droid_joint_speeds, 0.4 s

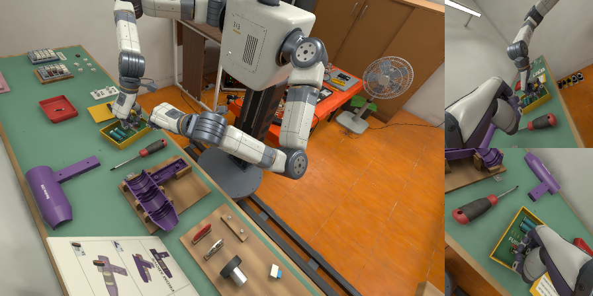R joints 91 37 -108 103 70 -62 60, 526 -117 819, -31 -7 -95, 92 22 -31, 0, tips 17 37 106, 19 53 108, 7 45 64, -10 42 57, -21 42 52. L joints 32 28 -22 107 86 -70 -38, 516 57 934, 12 -48 -87, -20 84 -50, 0, tips 21 -44 81, 18 -48 124, 6 -44 74, -10 -41 66, -22 -39 60. Torso joints 634. Base. Camera 757 511 1399, -53 -43 -73, -73 66 14

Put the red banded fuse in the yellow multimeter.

[-0.04, -0.01, -0.01, -0.02, -0.04, 0.03, 0.00, 1.00, 0.000, 0.000, 0.000, 0.000, 0.000, 0.000, 0.000, 0.000, -0.003, 0.001, 0.002, -0.002, 0.000, 0.000, 0.000, 0.00, 0.00, 0.00, -0.01, 0.00, 0.00, 0.00, 1.00, 0.000, 0.000, 0.000, 0.000, 0.000, 0.000, 0.000, 0.000, 0.000, 0.000, 0.000, 0.000, 0.000, 0.000, 0.000, 0.000, 0.000, 0.000, 0.000]
